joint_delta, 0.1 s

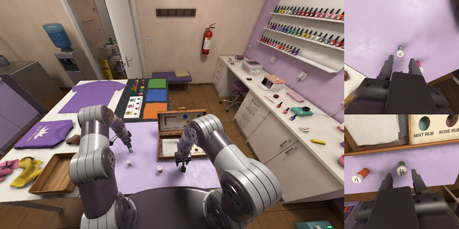R joints -21 9 67 91 -1 14 18, 329 -89 892, 0 0 -100, 7 -100 0, 53. L joints 13 45 18 88 0 29 -64, 480 290 913, -1 0 -100, -78 -63 0, 44. Torso joints 785. Base. Camera 24 -4 1663, 70 -4 -71, -6 -100 0

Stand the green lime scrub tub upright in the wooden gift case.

R500505501496504497496500 B500500500
